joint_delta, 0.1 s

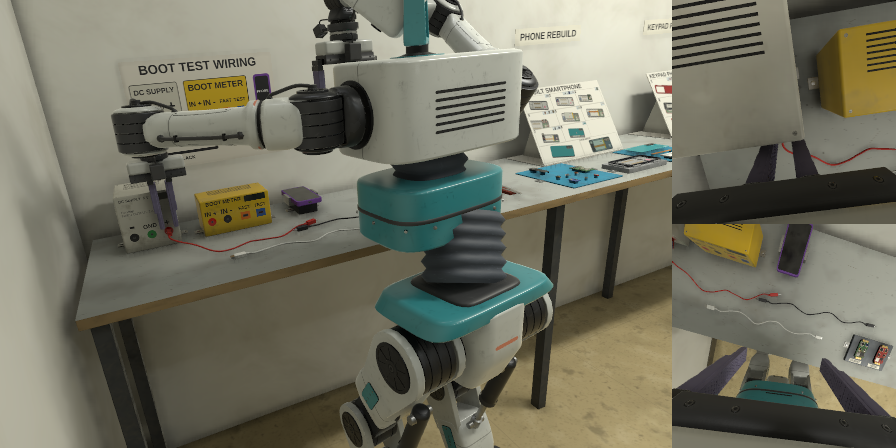R joints 124 12 -83 100 -54 97 -87, 305 9 299, 0 0 -100, 0 -100 0, 128. L joints 91 54 -93 69 91 -88 6, 546 424 70, 1 0 -100, -15 -99 0, 22. Torso joints 328. Base. Camera -615 603 424, 81 -47 -34, -52 -85 -8

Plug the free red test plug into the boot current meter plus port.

R500500500499500501499500 L518532498600503487507496
